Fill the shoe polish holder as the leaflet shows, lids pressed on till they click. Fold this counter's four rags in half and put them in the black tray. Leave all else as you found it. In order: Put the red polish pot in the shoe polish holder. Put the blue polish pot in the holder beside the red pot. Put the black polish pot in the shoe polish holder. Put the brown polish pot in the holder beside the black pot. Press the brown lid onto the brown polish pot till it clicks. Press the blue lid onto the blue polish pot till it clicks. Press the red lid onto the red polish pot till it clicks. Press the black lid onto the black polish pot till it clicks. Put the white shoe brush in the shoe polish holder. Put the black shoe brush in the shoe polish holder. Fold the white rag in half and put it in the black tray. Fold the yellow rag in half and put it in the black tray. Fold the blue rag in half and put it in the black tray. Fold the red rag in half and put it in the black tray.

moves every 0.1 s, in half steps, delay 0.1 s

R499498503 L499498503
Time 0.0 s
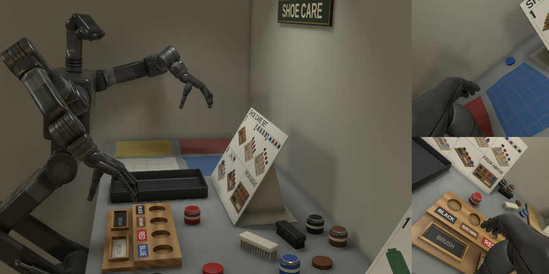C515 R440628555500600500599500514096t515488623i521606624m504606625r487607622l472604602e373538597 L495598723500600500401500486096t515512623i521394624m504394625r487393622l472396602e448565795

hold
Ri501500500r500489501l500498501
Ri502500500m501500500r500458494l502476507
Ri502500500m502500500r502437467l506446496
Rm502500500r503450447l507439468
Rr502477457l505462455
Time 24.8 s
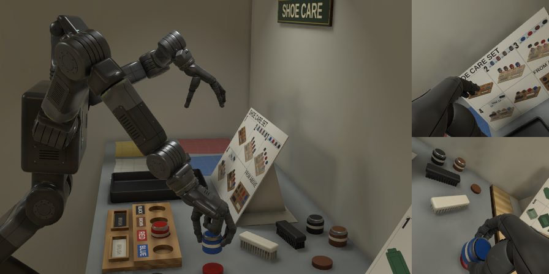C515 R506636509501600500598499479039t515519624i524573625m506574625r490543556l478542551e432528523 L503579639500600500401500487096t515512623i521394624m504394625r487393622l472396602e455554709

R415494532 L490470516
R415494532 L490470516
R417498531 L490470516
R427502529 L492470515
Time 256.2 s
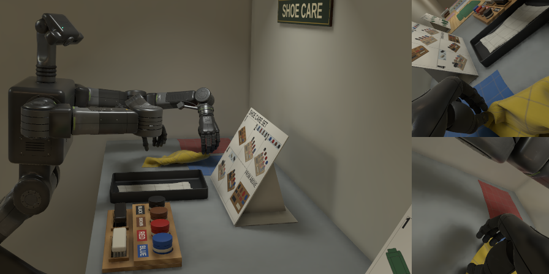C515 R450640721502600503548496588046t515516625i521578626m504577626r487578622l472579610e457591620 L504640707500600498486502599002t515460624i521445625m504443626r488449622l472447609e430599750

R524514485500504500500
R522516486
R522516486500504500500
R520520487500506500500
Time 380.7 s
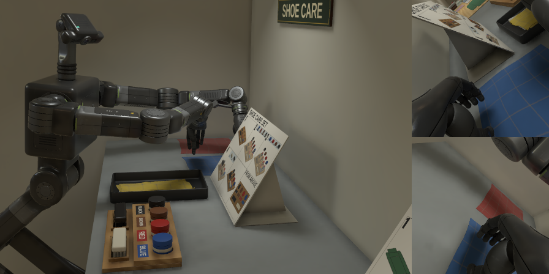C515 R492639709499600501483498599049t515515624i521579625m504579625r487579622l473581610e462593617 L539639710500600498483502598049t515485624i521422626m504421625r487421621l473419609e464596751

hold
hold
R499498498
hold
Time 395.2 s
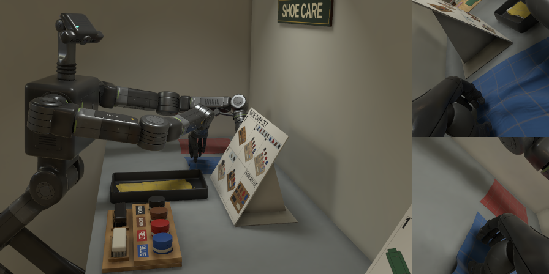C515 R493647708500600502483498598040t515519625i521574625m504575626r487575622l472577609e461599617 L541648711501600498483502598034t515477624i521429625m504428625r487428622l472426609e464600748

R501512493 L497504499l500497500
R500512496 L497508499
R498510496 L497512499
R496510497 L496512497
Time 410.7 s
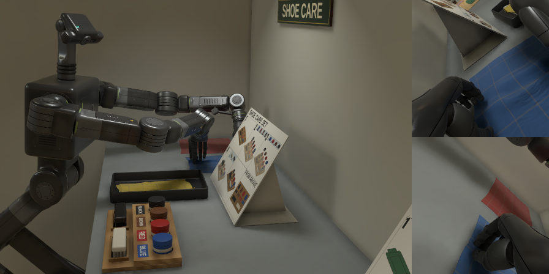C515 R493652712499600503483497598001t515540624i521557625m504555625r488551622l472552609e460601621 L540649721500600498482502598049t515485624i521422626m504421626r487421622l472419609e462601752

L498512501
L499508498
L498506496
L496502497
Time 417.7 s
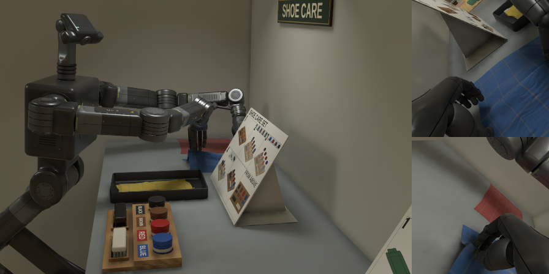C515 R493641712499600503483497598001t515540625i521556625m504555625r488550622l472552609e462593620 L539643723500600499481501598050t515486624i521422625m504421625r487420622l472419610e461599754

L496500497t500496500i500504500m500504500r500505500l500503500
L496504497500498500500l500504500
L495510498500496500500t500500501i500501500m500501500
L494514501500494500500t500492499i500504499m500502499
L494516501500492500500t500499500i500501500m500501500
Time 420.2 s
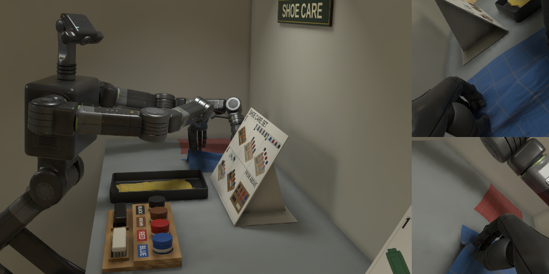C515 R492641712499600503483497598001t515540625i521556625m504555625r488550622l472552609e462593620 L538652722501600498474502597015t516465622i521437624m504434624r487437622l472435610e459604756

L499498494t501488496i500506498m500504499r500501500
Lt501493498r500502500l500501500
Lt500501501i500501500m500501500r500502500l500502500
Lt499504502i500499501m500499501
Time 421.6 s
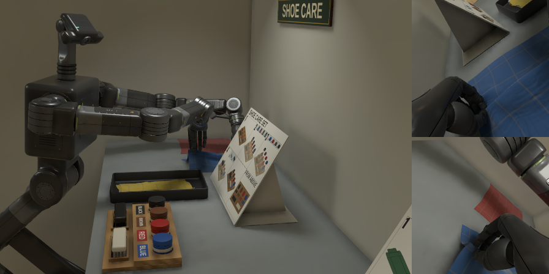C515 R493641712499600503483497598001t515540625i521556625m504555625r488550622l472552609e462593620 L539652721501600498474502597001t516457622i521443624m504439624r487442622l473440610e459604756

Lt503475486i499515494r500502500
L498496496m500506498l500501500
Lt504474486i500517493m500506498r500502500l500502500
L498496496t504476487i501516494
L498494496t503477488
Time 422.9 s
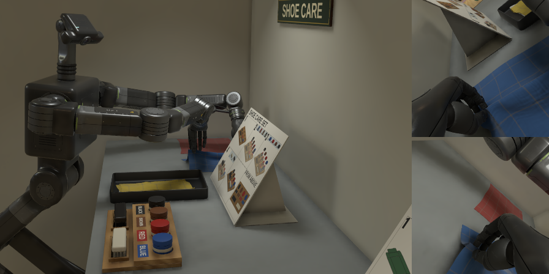C515 R492641712499600503483497598001t515540625i521556625m504555625r488550622l472552609e462593620 L538645720501600498475502597000t516456622i522443625m504443624r487446622l472444610e460601756

L498472496t501490496i499508497
L496478497502504499500t501491497
L496484497t500492497i499507498m500502500
hold
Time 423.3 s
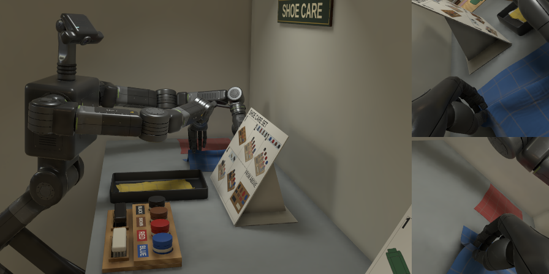C515 R493641712499600503483497598001t515540625i521556625m504555625r488550622l472552609e462593620 L538641719500600498478502598000t516456623i521442625m504443624r487446622l472445610e461599755

L497494499r500501500
Lt501493498l500501500
Lt500494498i500506498
Lt500495498i500505498m500501499
hold
Lt500497499
R496494497 L496492497m500501500
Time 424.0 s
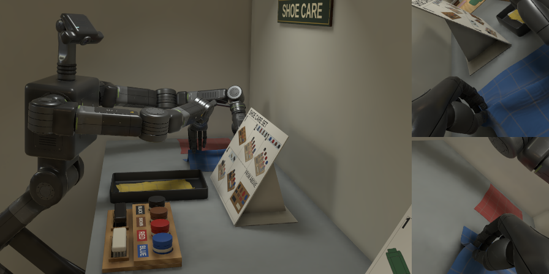C515 R492641712499600503483497598001t515540625i521556625m504555625r488550622l472552609e462593620 L538640719501600499479501598000t516457623i521443625m504443625r487447622l472446610e461598755

R494486497 L494486497t500495499m500502500
R490472494 L493472495500502500500
R485460492 L490458494
R481452490 L488448490t500496498i500505499m500501499r500501500l500501500
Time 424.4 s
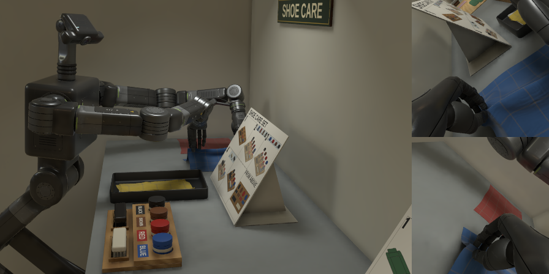C515 R492638712499600503483497598001t515540625i521556625m504555625r488550622l472552609e462592619 L538638719500600499479501598000t515457623i521443625m504443625r487447622l472446610e461598756

R478448489500502500500 L483446489500502500500t500498499i500504499
R474448489e504466482 L478446489t500499500e496478513
R470452486 L473448487500504500500t500499500i500502499e493478517
R465456484 L468452485t500499500
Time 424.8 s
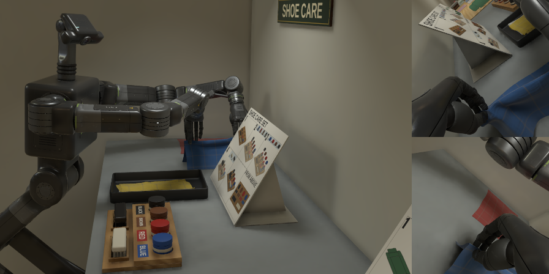C515 R488629710499600503484497599001t515540625i521556625m504555625r488550622l472552609e463587615 L535628718501600498481502598000t515458623i521444625m504443625r487448622l472446610e460594758

R460458483e502458470 L461456482500504500500t500499500i500501500m500500501
R457462482e501452470 L459460481t500501500
R456468480498502501500e500460473 L456466480500504500500
R452476477 L455474478r500501500
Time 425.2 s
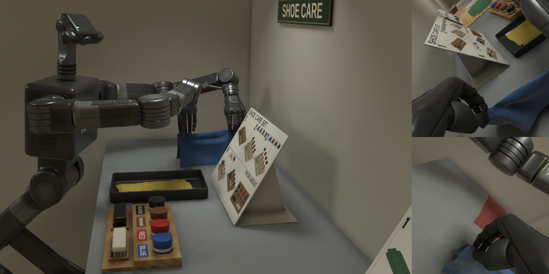C515 R481621707500600503484497599001t515540625i521556625m504555625r488550622l472552609e464578609 L529620715501600499483501599000t515459624i521444625m504443625r487448622l472447609e457592763

R451482476 L452480477
R450486477e500498469 L450486477
R448492477 L447492476
R447496476 L446494474
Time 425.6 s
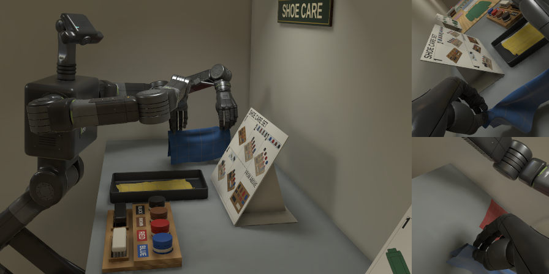C515 R472618703499600502485497599001t515540625i521556625m504555625r488550622l472552609e464575602 L520616711501600499484501599001t515460624i521445625m504443626r487449622l472447609e454592767

R446498474 L448496473
R448498473 L446498474
R446498474 L446498474
R446498474 L446498474
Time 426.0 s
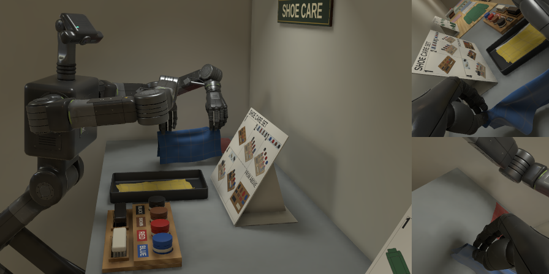C515 R462618699499600502485497599001t515540625i521556625m504555625r488550622l472552609e463574596 L510616706501600499484501599001t515460624i521445625m504443626r487449622l472447609e449593772

R446498474 L446498474
R449498475e495482478 L449498475
R450498474 L450498477
R458498479 L458498479
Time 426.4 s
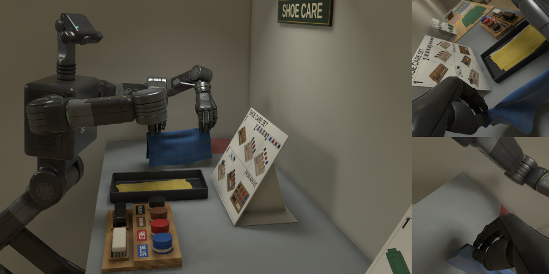C515 R452618694499600503485497599001t515540625i521556625m504555625r488550622l472552609e462572591 L500616701501600499484501599001t515460624i521445625m504443626r487449622l472447609e446594775

R468498485 L468496485e489494510
R482498491 L481496490
hold
hold
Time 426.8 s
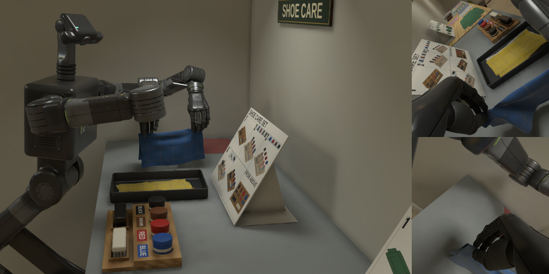C515 R446618691499600502485498599001t515540625i521556625m504555625r488550622l472552609e462570589 L493616699501600499484501599001t515460624i521445625m504443626r487449622l472447609e444593777

hold
hold
hold
hold
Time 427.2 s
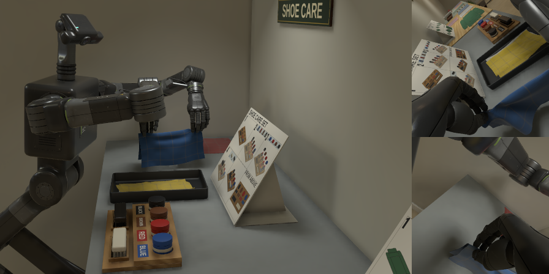C515 R446618691499600502485498599001t515540625i521556625m504555625r488550622l472552609e462570589 L493616698501600499484502599001t515460624i521445625m504443626r487449622l472447609e444593777

hold
hold
hold
hold
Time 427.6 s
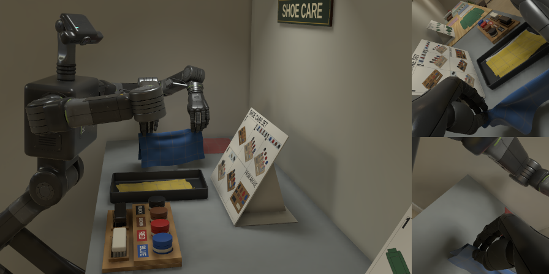C515 R446618691499600502485498599001t515540625i521556625m504555625r488550622l472552609e462570589 L493616698501600499484502599001t515460624i521445625m504443626r487449622l472447609e444593777

hold
hold
hold
hold
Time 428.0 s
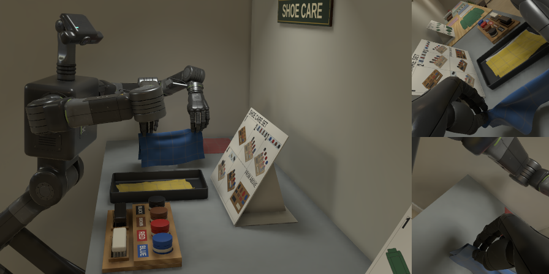C515 R446618691499600502485498599001t515540625i521556625m504555625r488550622l472552609e462570589 L493616698501600499484502599001t515460624i521445625m504443626r487449622l472447609e444593777

hold
hold
hold
R495498494 L495498494501500497500
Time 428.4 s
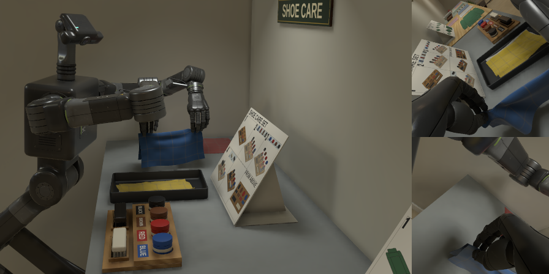C515 R446618691499600502485498599001t515540625i521556625m504555625r488550622l472552609e462570589 L493616698501600499484502599001t515460624i521445625m504443626r487449622l472447609e444593777

R491498487 L491498487502500495500
R485496476 L484498474501500488500
R483496466 L480498465503500485500
R479496459 L475498461503500480500
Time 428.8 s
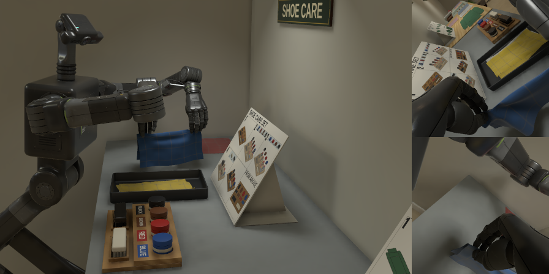C515 R444618688499600502485498599001t515540625i521556625m504555625r488550622l472552609e461570587 L492616696506600499484502599001t515460624i521445625m504443626r487449622l472447609e444593777

R478498457 L474498457503500480500
R478498457 L474498457502500479500
R479498459 L475498456503500480500
R479496459 L476498458503500480500
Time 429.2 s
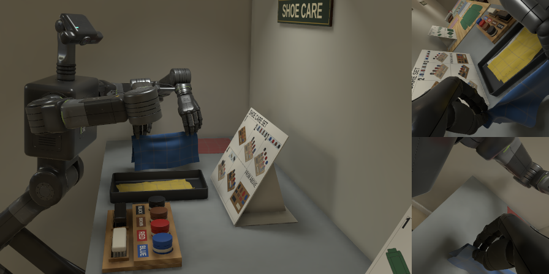C515 R440617680499600503485497599001t515540625i521556625m504555625r488550622l472552609e459570580 L488616688519598501484502599001t515460624i521445625m504443626r487449622l472447609e444593776

R478496462 L477498460502500481500
R483498471e489492470 L483498471502500486500
R487498480 L487498480502500490500
hold
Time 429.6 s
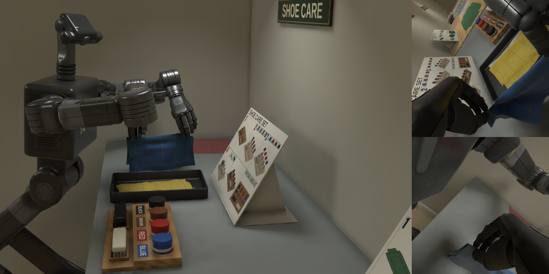C515 R437617674499600503485497599001t515540625i521556625m504555625r488550622l472552609e456569572 L484616681530595503484502599001t515460624i521445625m504443626r487449622l472447609e447594774

L495498496
hold
hold
hold
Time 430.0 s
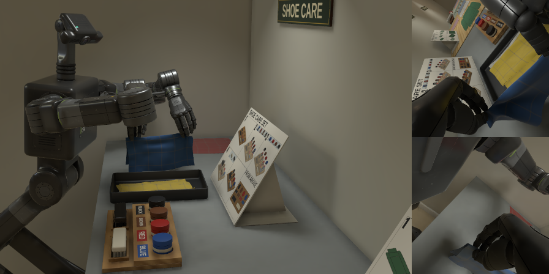C515 R436617673499600502485498599001t515540625i521556625m504555625r488550622l472552609e456569572 L484616681531595503485502599001t515460624i521445625m504443626r487449622l472447609e447594774

hold
hold
R497500490 L496498493
R495500482 L496500484
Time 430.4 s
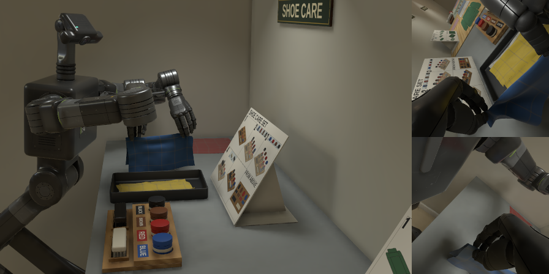C515 R436617673499600502484498599001t515540625i521556625m504555625r488550622l472552609e456569572 L484616681531595503484502599001t515460624i521445625m504443626r487449622l472447609e447594773

R493502470 L492500468
R491504460 L491502457
R490506451 L490502449
R491506448 L493504447499500503500
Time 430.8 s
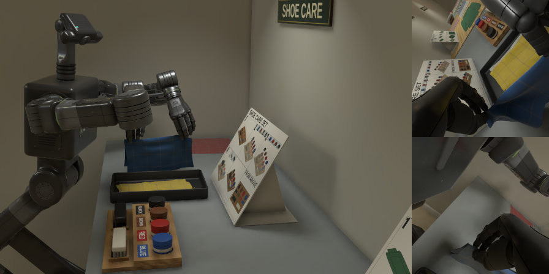C515 R435618668499600502485497599001t515540625i521556625m504555625r488550622l472552609e454570567 L483616675531595503485502599001t515460624i521445625m504443626r487449622l472447609e451594770

R496506448 L498504447498500510500
R498508449 L502506447498500517500
R502508447 L505508448496500522500e533500454
R503508449 L506508450496500522500e529502456
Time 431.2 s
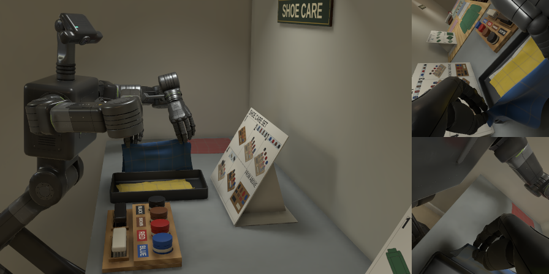C515 R435620658499600503485497599001t515540625i521556625m504555625r488550622l472552609e449573557 L483618665523597502484501599001t515460624i521445625m504443626r487449622l472447609e458595761

R504512451 L507512452497500515500
R504518455 L503520453
R505524457e462516457 L505526457
R503526458 L505526457
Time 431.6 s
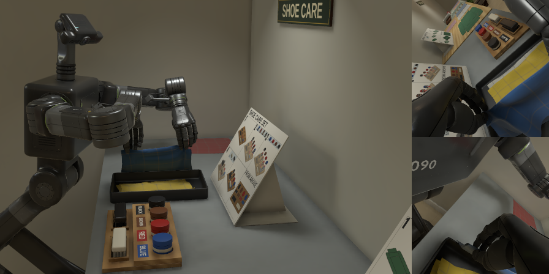C515 R436623647499600503485497599001t515540625i521556625m504555625r488550622l472552609e439578545 L484622654514599501484502599001t515460624i521445625m504443626r487449622l472447609e463597751

R503526458 L504528460
R504528460 L504530460
R505532461499500498500 L504534464
R503536467 L503536467
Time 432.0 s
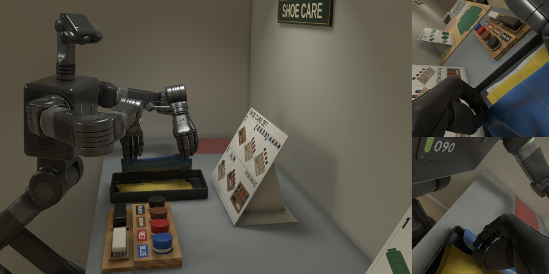C515 R437628640499600503485497599001t515540625i521556625m504555625r488550622l472552609e433581540 L485627647514599501484502599001t515460624i521445625m504443626r487449622l472447609e465600746

R503538471 L501538472
R502540474 L502542474
R503540471 L502542474
R504538469 L503540471
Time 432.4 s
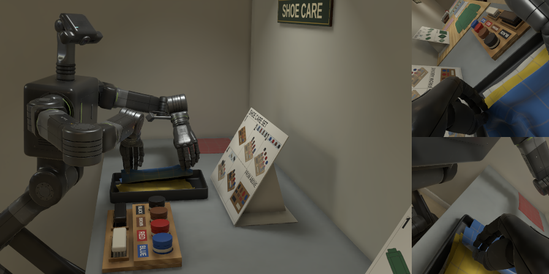C515 R438637633500600502484498599001t515540625i521556625m504555625r488550622l472552609e425587534 L486636641514599501484502599001t515460624i521445625m504443626r487449622l472447609e466605740

R503534467 L503536467
R504532464 L504532464
R505524461 L503526462
R505516461 L503518462
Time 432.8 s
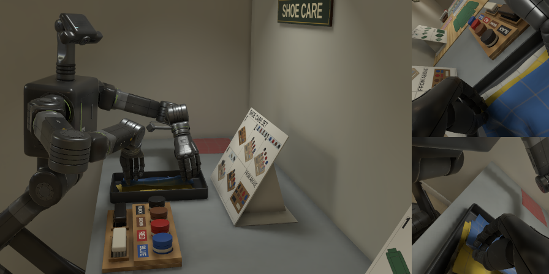C515 R439643627500600503484497599001t515540625i521556625m504555625r488550622l472552609e420589531 L487643635514599501484502599001t515460624i521445625m504443626r487449622l472447609e467608735

R504508469 L503510467
R501504479 L502504479
R500502491 L500502491
hold
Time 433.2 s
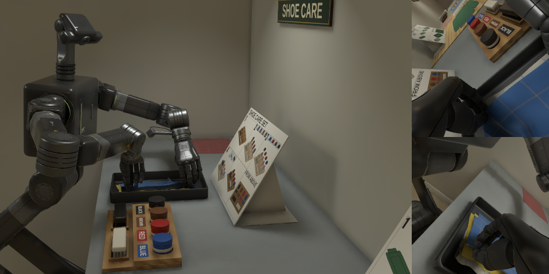C515 R440645621500600503484497599001t515540625i521556625m504555625r488550622l472552609e413589528 L488645628514599501484502599001t515460624i521445625m504443626r487449622l472447609e467610729

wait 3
L499498503
R500498504 L500498504
L501498506
R500498504
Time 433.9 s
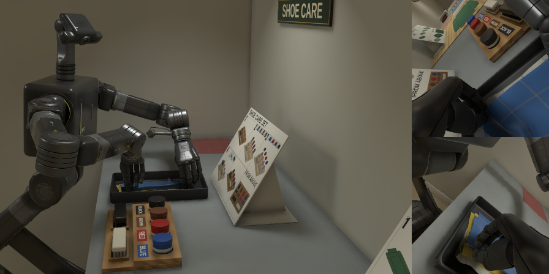C515 R440646621500600502484498599001t515540625i521556625m504555625r488550622l472552609e413589528 L488645629514599501484502599001t515460624i521445625m504443626r487449622l472447609e467610728

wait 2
L498496501
R498496501t500498500i500502500m500502500r500504500l500504500 Lt500503501i500497501m500498500r500496500l500497500
Rt500492500i500506500m500507500r500507500l499508500 Lt500509501i500493501m500493500r500492500l500492500
Rt500488500i500509500m500510500r500512500l500514500 Lt500512500i500490500m500491500r501488500l500489500
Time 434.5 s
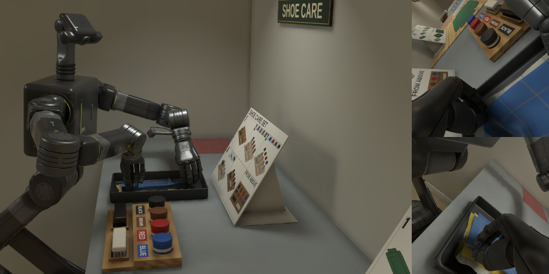C515 R440645621500600502484498599003t515539625i521557625m504556625r488552622l472554609e413590528 L488645629514599500484502599004t515461624i521443626m504442625r487447622l472445609e467610729

Ri500508500m500509500r500508499 Lt500510500r501492499l500492500
Rr500509500l501508500 Lr500491500l501493500
Rr500506500l501504500 Ll500495500
L498496501
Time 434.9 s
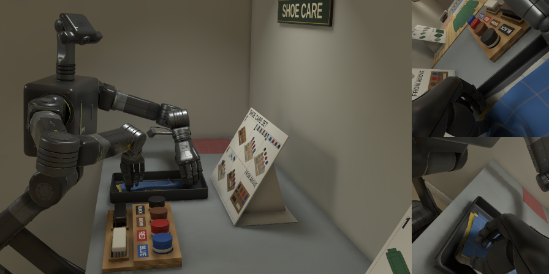C515 R440645621500600502484498599023t515528625i521566625m504566625r488564621l472567609e413589528 L488645629514599500484502599023t515472625i521434625m504434626r488435621l473434610e467610729

R497492504r500502500l500501500 L498490501r500499500
R497482504 L498482501
R499464503e498482496 L497464504
R499450503t500497500i500502500m500502500r500503500l500502500e498478496 L498450505t500502500i500498500m500498500r500498500l500498500
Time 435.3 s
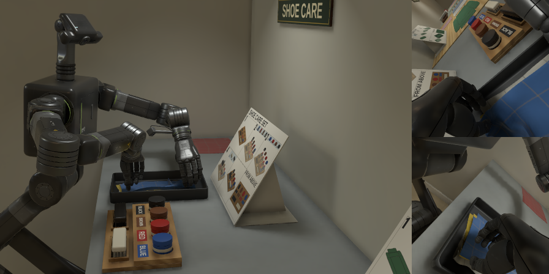C515 R440643621500600502484498599024t515528625i521566625m504567625r488567621l472569609e413589528 L488643629514599501484502599024t515473625i521434625m504434626r488433622l472431610e468609729

R500442509t500492500i500508500m500508500r500508500l500508500e508474503 L501440511t500507500i500492500m500492500r500493500l500492500
R501446520t500490500i500509500m500509500r500510500l500510500 L503446519t500510500i500490500m500490500r500490500l500490500
R505450536i500507500m500507500r500507500 L507450535
R508456546 L510456545
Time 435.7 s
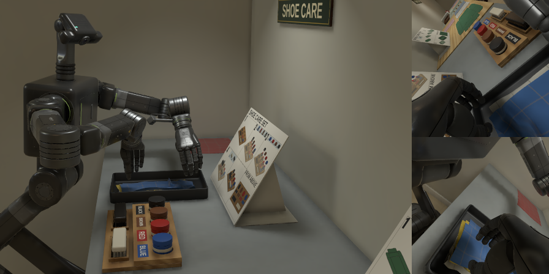C515 R441633623500600502485498599040t515520625i521574625m504574625r488575622l472577609e415585529 L488633631514599500484502599040t515480625i521426625m504426626r488425622l472423610e469604729

R510460551 L510460551r500499500e498474539
R510464549 L509464547
R506472537 L506472537
R503480523 L503480523
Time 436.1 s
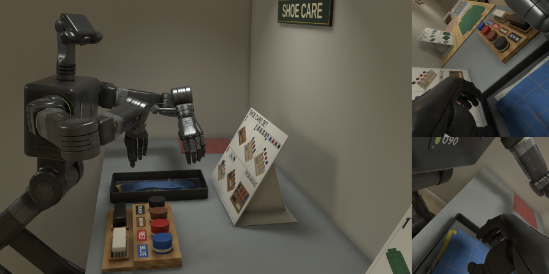C515 R443626632500600502484498599043t515517625i521576625m504576625r488577622l472579609e425582534 L491626640514599500484502599044t515483625i521424625m504424626r488423622l472421610e469600737

R501490511 L501488511
L500494504
hold
hold
L495502503500502500500t500493500i500506500m500506500r500506500l500504500
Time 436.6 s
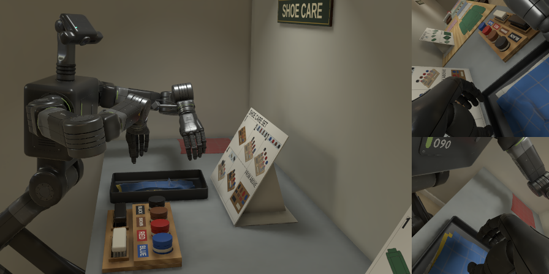C515 R443624634500600502484498599043t515517625i521576625m504576625r488577622l472579609e428580536 L491624642514599500484502599044t515483625i521424625m504424626r488423622l472421610e468598739

L491508505497506499500t500488500i500511500m500512500r500511500l500510500
L486516507495512498500t500487500i500512500m500513500r500512500l500511500
L480524510494518497500t500495499i500503499m500502499r500507500
L477530512491520496500t502484495i499509497m500504498r500504500l501505500
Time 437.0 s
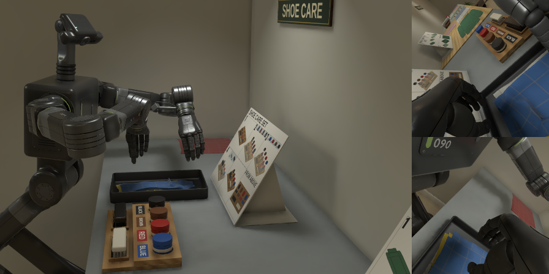C515 R443624634500600502484498599043t515517625i521576625m504576625r488577622l472579609e428580536 L490626643515599498490504599021t515471625i521435626m504436626r488434622l472431610e467600740

L477530512491522496500t500500499i500501500m500501500r500502500
L478530514491522496500t501491497i500506499m500505499
L477530512491522496500t502483494i500510497m500507498
L475532513491522496500t503474489i499514495m500508497
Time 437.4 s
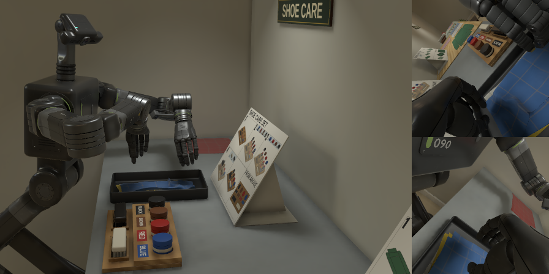C515 R443624634500600502484498599043t515517625i521576625m504576625r488577622l472579609e428580536 L486632644517598490504510599009t516463622i521440624m504438624r488437622l473435610e464606745

L477532512490522494500t499510504i500496502m500498501
L477532512491522496500
L479534511491520496500i500495502
L482534509495514498500
